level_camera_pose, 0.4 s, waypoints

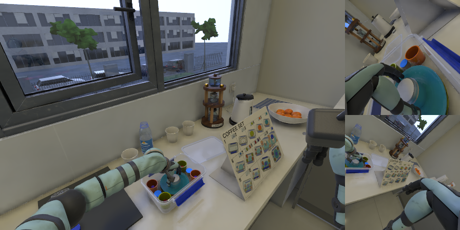R 184 178 149, 0 100 -1, 38 0 93, 81, tips 13 -10 103, 18 89 104, 3 90 105. L -23 583 544, 0 100 2, -57 1 -82, 66, tips 13 0 104, 18 -79 105, 3 -78 105. Base. Camera 1390, -2 43 90, 100 5 0
R546545287500600499538500593081t500500500i500500500m500500500 L494646386500600502443501418066t500500500i500500500m500500500 B500500500

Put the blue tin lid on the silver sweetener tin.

L486631382500600501452501412067t500501500m500501500
